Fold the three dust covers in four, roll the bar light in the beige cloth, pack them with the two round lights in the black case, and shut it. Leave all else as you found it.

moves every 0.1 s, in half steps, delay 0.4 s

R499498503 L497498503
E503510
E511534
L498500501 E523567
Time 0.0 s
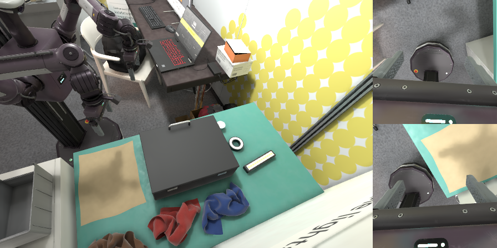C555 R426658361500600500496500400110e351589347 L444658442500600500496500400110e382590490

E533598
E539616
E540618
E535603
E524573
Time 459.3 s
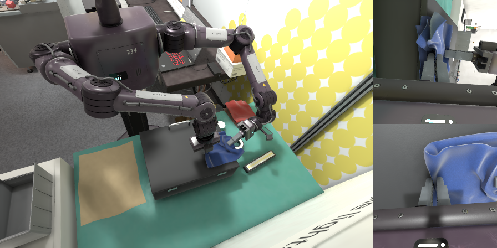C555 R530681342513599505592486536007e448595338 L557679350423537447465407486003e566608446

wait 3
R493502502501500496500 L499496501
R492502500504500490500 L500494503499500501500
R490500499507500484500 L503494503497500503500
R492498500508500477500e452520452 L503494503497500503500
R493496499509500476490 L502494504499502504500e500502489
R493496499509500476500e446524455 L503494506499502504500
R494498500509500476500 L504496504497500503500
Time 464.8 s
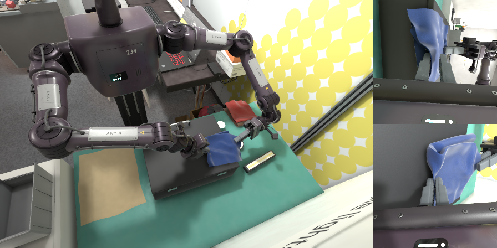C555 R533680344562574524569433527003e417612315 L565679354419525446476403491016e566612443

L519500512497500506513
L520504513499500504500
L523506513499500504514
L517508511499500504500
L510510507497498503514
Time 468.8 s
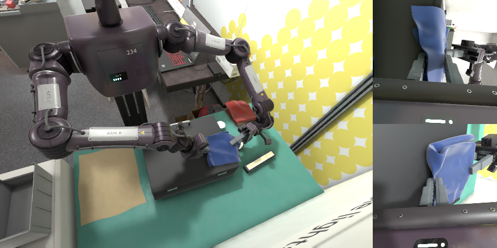C555 R533680344562574524569433527003e417612315 L560683351418516444487401491026e564621442

L496496502
hold
hold
hold
L497498500500500500490
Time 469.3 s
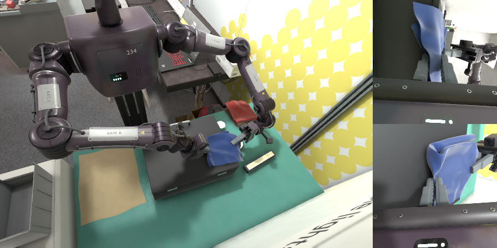C555 R533680344562574524569433527003e417612315 L561682352419516444487401491020e564620442

L497498500500500500490
L497498500500500500490
L497498503500500500493
L497498503500500500495
L497498500499500499495
L497498500499500499495
hold
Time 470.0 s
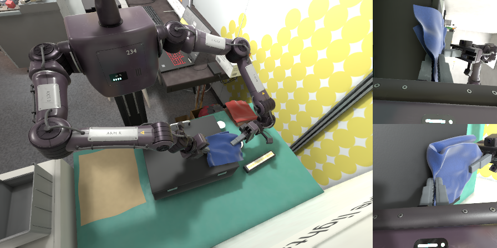C555 R533680344562574524569433527003e417612315 L561682352418516444487401491009e564620442

hold
hold
R499498501500500500511 L496498502500500500490
hold
hold
hold
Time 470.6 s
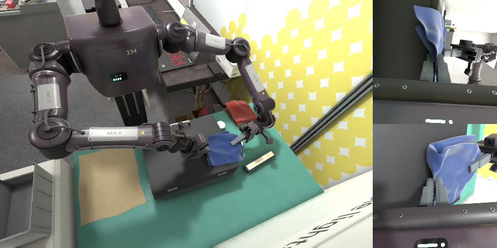C555 R533680344562574524569433527003e417612315 L561682352419516444487401492005e564620443

hold
hold
R496498502
hold
hold
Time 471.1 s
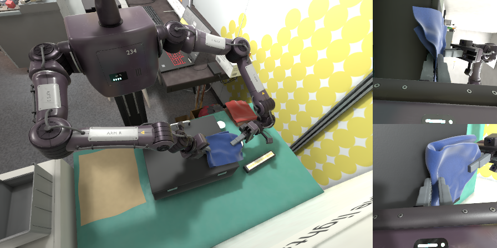C555 R533680344562575524569433527014e417612316 L561682352419516444487401492004e564620443

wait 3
R497498500
hold
hold
R497498500
R493492499500500500503
R487484496 L499500501
R480474492503502500508 L499500501501500499500
R468466487506504500500 L497498503504502496500
R461464483509508503510 L496494502503502491500
R455468480511514505500 L494490500502500486500
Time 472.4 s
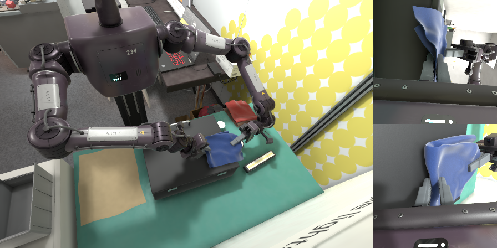C555 R532679343562575524570433527014e416612315 L561682352419516444487401492004e564620443

R454472479514518505500 L496484499504500484500
R453474477516520507500 L494480500504500484500
R450478475516518507500 L494476500504500484500
R450480475516518507500 L494474500504500484500e503466508
R450484475516518507504 L493476499505502483500
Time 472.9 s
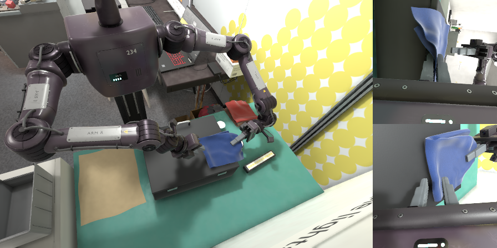C555 R523671338562574524573434516024e407609312 L561681352420523445479403489004e565617443

R452486475517518505500e459494497 L494478500505502483500
R452490475519520506500 L496482502505500483500
R455492477517522508500 L497482500505500483500
R454494479517522508500 L499484501507500484500
R455494477519520506500 L499484501507500484500
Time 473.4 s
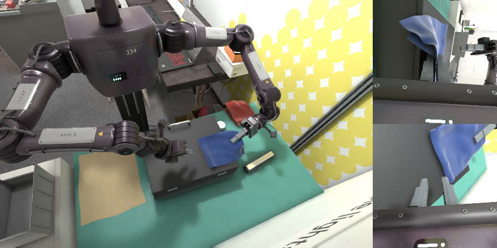C555 R509665330563574524578438489024e390608310 L560674351425539447463408485004e565607447

R455494477519520506500 L497484503507502484500
R455494477519522506500 L497486503505502483500
R455496477519522506500 L499486501505500483500
R457496479519522506500 L499486501508500483500
R457496479517522508500 L499486501508500483500
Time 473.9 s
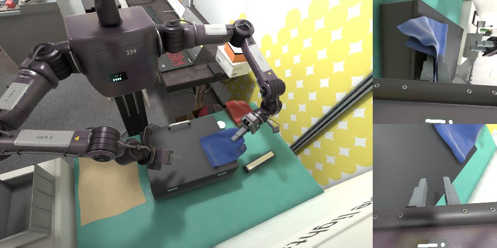C555 R498664324562574525577447465028e380609311 L560671351431551449451415480004e565604450

R457496479517520508500 L499486501505500483500
R457496479519520506500 L499488504505500483500
R458498477519522506500 L499488504508500483500
R463500481517520508500 L500488503507500484500
R471498487513514507500 L499490501505500489500
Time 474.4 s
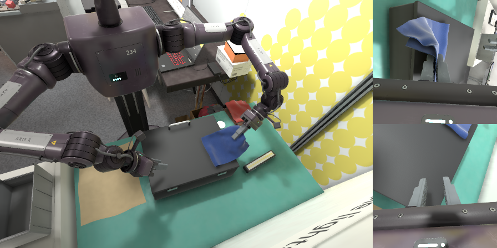C555 R486663318562574524570460441028e369610313 L560667352440565453438425476004e565602451

R483498492507508501500 L500494503503500494500
R491500497503504500500 L499498501
hold
hold
hold
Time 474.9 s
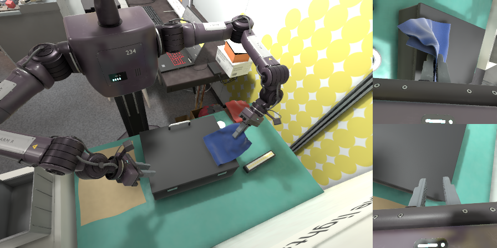C555 R477662312562574525560474424028e362610316 L561665352449575457429436472004e564601452

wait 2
R497494500e504488498 L497492500e501490493
R499480501e504476498 L499480501e501478493
R499464501e504464498 L499464501e501464493
R496456502e504458498 L497454503e501456496
R496448502e504456498 L496448502e501454496
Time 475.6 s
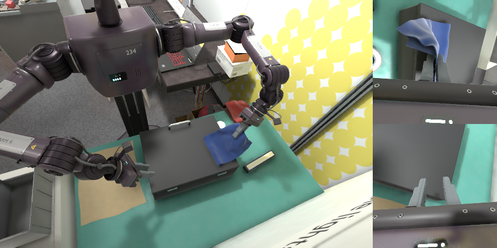C555 R477663312562574525560475424028e361611316 L561665352449575457429436472004e564601452

R496452502e504460498 L496450502e501458493
R497458500e504460498 L496456502e501458493
R497466500e504462498 L497466500e501458493
R499480501e504474498 L497478500e503468491
hold
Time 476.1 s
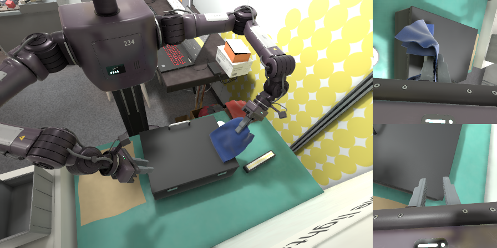C555 R477651312562574524560475424028e361600316 L561654352450575457429436472004e564591452

hold
hold
hold
hold
hold
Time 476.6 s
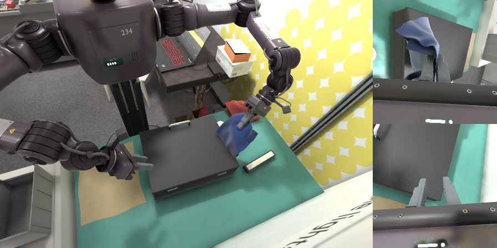C555 R477646312562574525560475424028e361592316 L561648352449575457429436472004e564583452

hold
hold
hold
hold
hold
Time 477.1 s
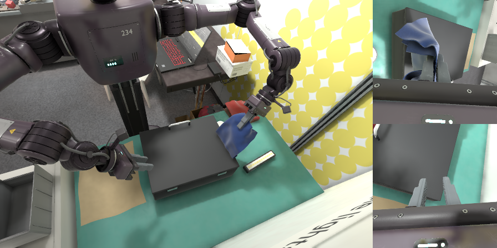C555 R477646312562574525560475424028e361593316 L561648352449575457429436472004e564583452

hold
hold
hold
hold
L499498501500500497500
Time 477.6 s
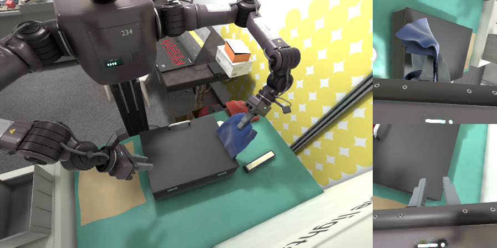C555 R477646312562574525560475424028e361593316 L561648352449575457429436472004e564583452

L501498501503498491500
L504496504505498489500
L509496508509496481500
L513496509512494476500
L517496511510494474500
L519498512510494474500
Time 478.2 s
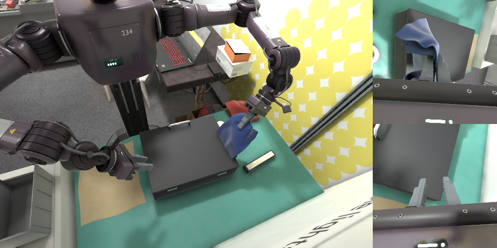C555 R477646312562574525560475424028e361593316 L562648352453577457427439471004e564583452

L520498513512494473500
L522498515512492473500
L522500515513492474500
L523498516513494474500
L523498519512494473500
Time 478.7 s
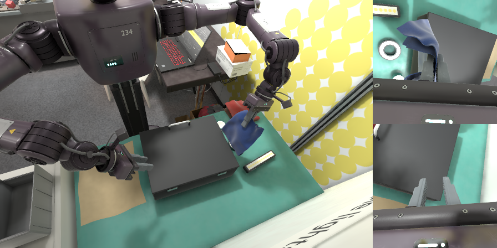C555 R477646312562574525560475424028e361593316 L567648355474589464417460461004e564582452

L523500519512490476500
L523502522509484484500
L524506528507478490500
L525514535507474493500
L527520539507474493500
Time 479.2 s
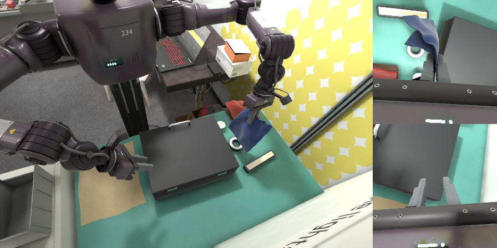C555 R477646312562574525560475424028e361593316 L574648360499597474413486452004e564580451

L528522543507474493500
L527524547507474493500
L526526549507474493500
L526526549507474493500
L526522549505476491500
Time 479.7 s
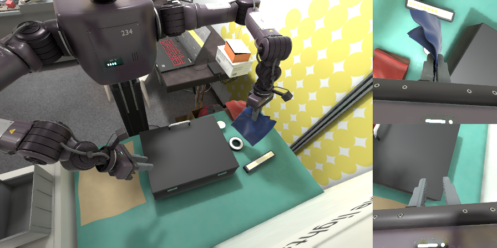C555 R477646312562574525560475424028e361593316 L583653369514598483427499432004e564582453

L524518547504476493500
L523514543503474497500
L523514543500474500500
L520514543500474500500
L520512546499474499500
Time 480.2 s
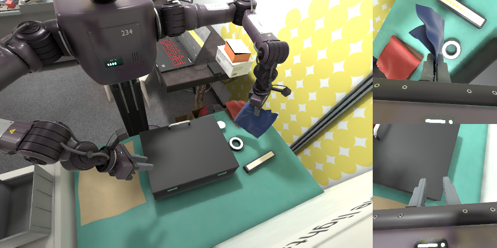C555 R477646312562574525560475424028e361593316 L590659381522597492444506418004e563585458

L520512546499476499500
L518512545500476500500
L518510545499474501500e492512517
L518508545497476500500e491514516
L514506538500480500500e492508512
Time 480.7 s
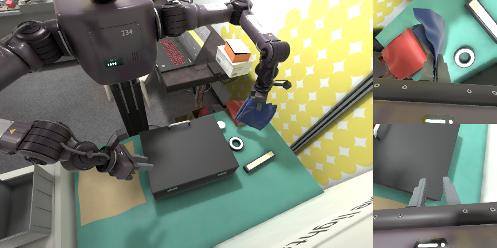C555 R477646312562574525560475424028e361593316 L597664394524597498466507406004e561587464

L508504527500486500500
L503500514
L499498504501498499500
hold
hold
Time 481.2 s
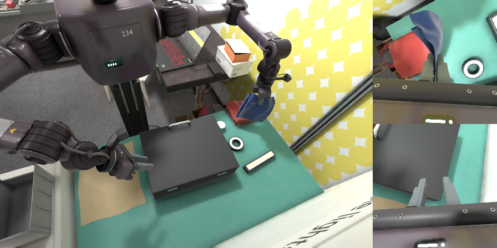C555 R477645312562574524560475424028e361593316 L602667405523597502486505401004e558591470

hold
hold
hold
hold
hold
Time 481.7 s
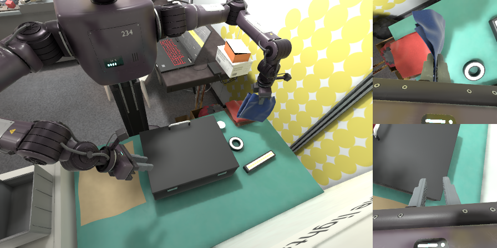C555 R477646312562574525560475424028e361593316 L602667405524597503488506401004e558591470

hold
hold
hold
hold
hold
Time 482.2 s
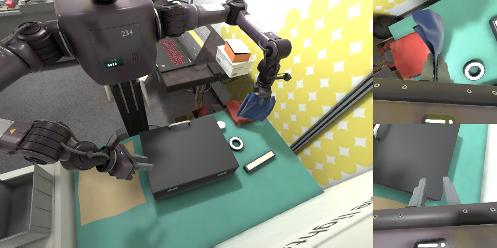C555 R477646312562574525560475424028e361593316 L602667405524597503488506401004e558591470

hold
hold
hold
hold
hold
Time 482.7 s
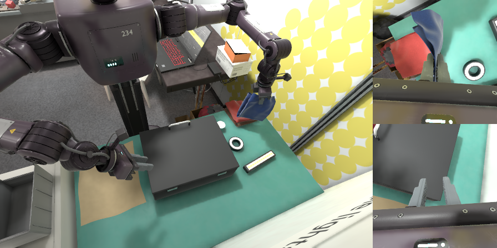C555 R477646312562574525560475424028e361593316 L602667405524597503488506401004e558591470

hold
hold
hold
hold
hold
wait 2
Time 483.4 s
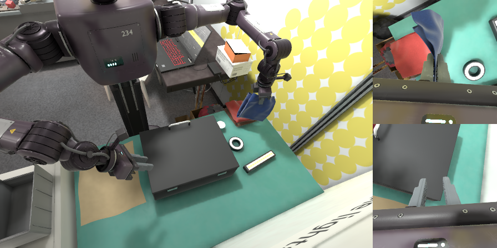C555 R477646312562574525560475424028e361593316 L602667405524597503488506401004e558591470

L496508502497494500500
L496518502496486502500
L496526504496480502500
L495530506494476500500
L493528510490478499500
L492524517487484499500
L490522529487488499500
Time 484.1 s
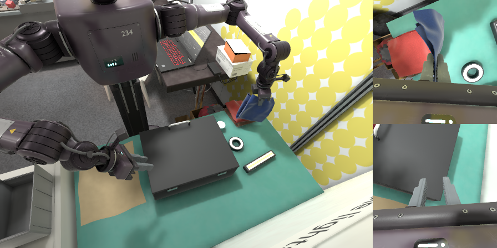C555 R477646312562574525560475424028e361593316 L602670406523597503495504400004e558591470

L488520533490490499500
L487520532493492499500
L490520529496494499500e481514523
L490522529497494500500e484514518
L488522527497494500500e485508516
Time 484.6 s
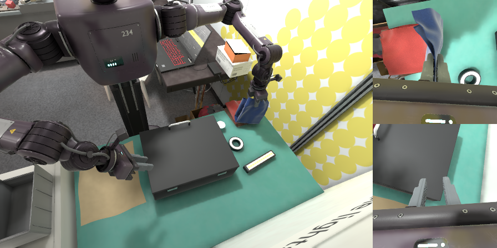C555 R477646312562574525560475424028e361593316 L601678410523597498512495401004e554593476

L488522530499494499500e484508518
L488522530499494499500
L487522529497494500500
L487524529497494500500
L485522527499492499500
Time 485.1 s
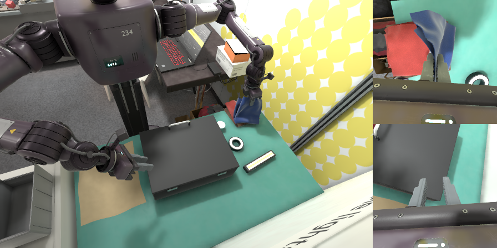C555 R477646312562574525560475424028e361593316 L598685419524597496518491402004e547597485

L485522527499492499500
L487522529496494499500
L487522529493494499500
L485520527489494498500
L485520527486494495500e453514533
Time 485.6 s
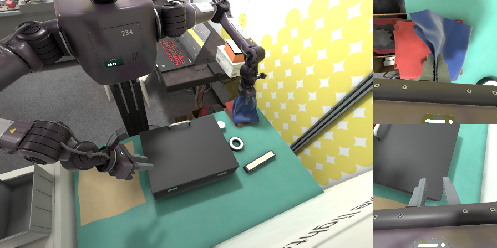C555 R477646312562574525560475424028e361593316 L595691426524597496524490404004e543598489

L485518525483494495500e449516531
L488516519480494492500e449512529
L491514516477496492500e444516527
L491510513473498491500e439514527
L492506512471498490500e450502521
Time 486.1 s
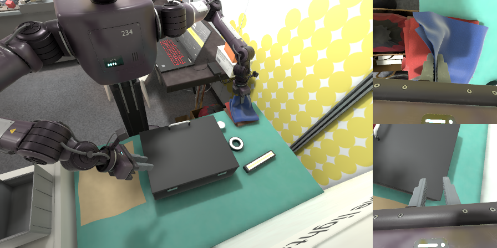C555 R477646312562574525560475424028e361593316 L592698434527596488529480406004e533600496

L493504510471498490500e462490517
L493504510471498490500e472488512
L495504509471500490500e478492509
L495504509471500490500e480498506
L493504510473500491500e485500505
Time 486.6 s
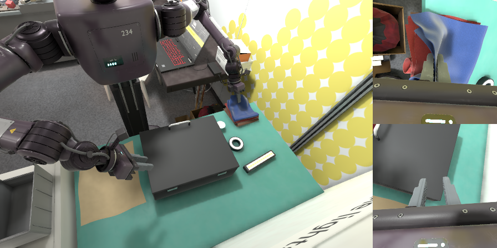C555 R477646312562574525560475424028e361593316 L589702437536586465529454416004e516602504

L495502509477500492500e489502503
L496502507484500493500e493504502
L497500503493500496500e497504500
Le500502500
L497498500
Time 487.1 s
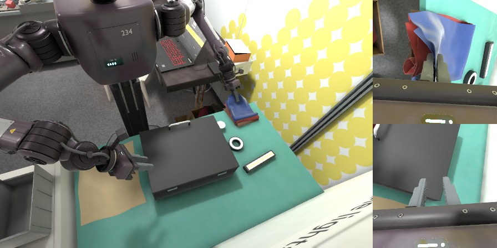C555 R477646312562574525560475424028e361593316 L589703440542573446525433430004e512600506

hold
hold
hold
hold
hold
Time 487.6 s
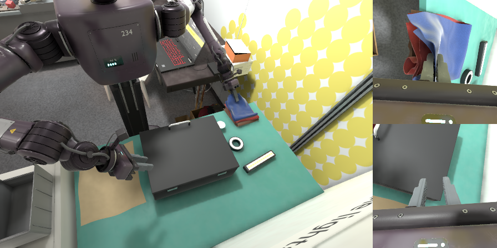C555 R477646312562574525560475424028e361593316 L588704440544569442523429433004e511601506

L497498500499500499510
hold
hold
hold
hold
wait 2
